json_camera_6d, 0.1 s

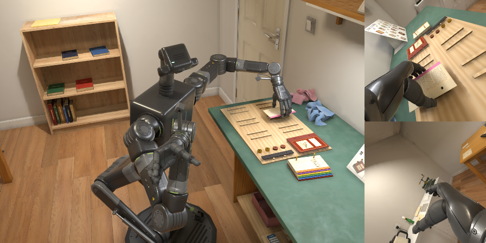R -16 125 889, 38 42 -82, -92 24 -30, 96, tips 15 -12 123, 21 106 124, 4 106 125, -13 107 122, -28 104 102. L 516 -57 1793, 7 86 50, -26 -47 84, 84, tips 16 2 125, 21 -98 126, 4 -96 125, -13 -95 121, -27 -92 108. Base. Camera 955, -6 -86 -51
{"right": {"position": [-0.016, 0.125, 0.889], "rotation": [-0.072, -0.873, -0.482, -0.921, 0.243, -0.303], "gripper": 0.096, "thumb": [0.015, -0.012, 0.123], "index": [0.021, 0.106, 0.124], "middle": [0.004, 0.106, 0.125], "ring": [-0.013, 0.107, 0.122], "little": [-0.028, 0.104, 0.102]}, "left": {"position": [0.516, -0.057, 1.793], "rotation": [-0.964, 0.184, -0.190, -0.257, -0.472, 0.843], "gripper": 0.084, "thumb": [0.016, 0.002, 0.125], "index": [0.021, -0.098, 0.126], "middle": [0.004, -0.096, 0.125], "ring": [-0.013, -0.095, 0.121], "little": [-0.027, -0.092, 0.108]}, "base": [0.000, 0.000, 0.000]}

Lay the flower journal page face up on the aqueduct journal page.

{"right": {"position": [-0.017, 0.126, 0.888], "rotation": [-0.072, -0.873, -0.483, -0.921, 0.244, -0.302], "gripper": 0.096, "thumb": [0.015, -0.012, 0.123], "index": [0.021, 0.106, 0.124], "middle": [0.004, 0.106, 0.125], "ring": [-0.013, 0.107, 0.122], "little": [-0.028, 0.104, 0.102]}, "left": {"position": [0.516, -0.050, 1.747], "rotation": [-0.966, 0.179, -0.185, -0.249, -0.473, 0.845], "gripper": 0.069, "thumb": [0.015, -0.002, 0.125], "index": [0.021, -0.098, 0.126], "middle": [0.004, -0.094, 0.125], "ring": [-0.012, -0.093, 0.121], "little": [-0.028, -0.095, 0.107]}, "base": [0.000, 0.000, 0.000]}
